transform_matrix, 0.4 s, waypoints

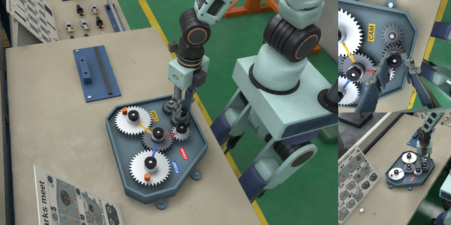R 298 -32 101, 0 -1 -100, -91 -42 0, 31. Base. Camera 605 551 828, -27 -60 -75, -94 34 7
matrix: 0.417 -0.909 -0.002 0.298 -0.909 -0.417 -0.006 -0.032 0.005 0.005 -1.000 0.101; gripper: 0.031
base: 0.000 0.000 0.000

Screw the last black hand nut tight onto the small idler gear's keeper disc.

matrix: 0.416 -0.909 0.002 0.299 -0.909 -0.416 -0.001 -0.031 0.002 -0.001 -1.000 0.101; gripper: 0.046
